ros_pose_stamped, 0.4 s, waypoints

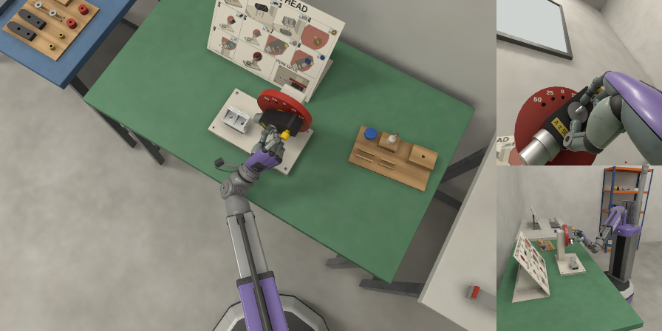R 784 110 214, 94 -32 10, -24 -45 86, 12, tips 17 24 105, 18 69 105, 7 32 70, -8 28 64, -17 31 57. Base. Camera 390 129 1201, 27 4 -96, 11 -99 -1
pose: {position: {x: 0.7841, y: 0.1100, z: 0.2141}, orientation: {x: 0.630, y: 0.233, z: 0.574, w: 0.468}}
gripper: {position: 0.0117}
thumb: {thumb_x: 0.0171, thumb_y: 0.0240, thumb_z: 0.1051}
index: {index_x: 0.0180, index_y: 0.0690, index_z: 0.1049}
middle: {middle_x: 0.0069, middle_y: 0.0324, middle_z: 0.0700}
ring: {ring_x: -0.0082, ring_y: 0.0283, ring_z: 0.0644}
little: {little_x: -0.0173, little_y: 0.0306, little_z: 0.0567}
base: {forward: 0.0000, left: 0.0000, turn_left: 0.000}

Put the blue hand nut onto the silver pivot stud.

pose: {position: {x: 0.7607, y: 0.1215, z: 0.2141}, orientation: {x: 0.630, y: 0.233, z: 0.574, w: 0.469}}
gripper: {position: 0.0157}
thumb: {thumb_x: 0.0161, thumb_y: 0.0226, thumb_z: 0.1041}
index: {index_x: 0.0170, index_y: 0.0726, index_z: 0.1050}
middle: {middle_x: 0.0069, middle_y: 0.0334, middle_z: 0.0780}
ring: {ring_x: -0.0080, ring_y: 0.0283, ring_z: 0.0672}
little: {little_x: -0.0173, little_y: 0.0316, little_z: 0.0616}
base: {forward: 0.0000, left: -0.0004, turn_left: 0.000}
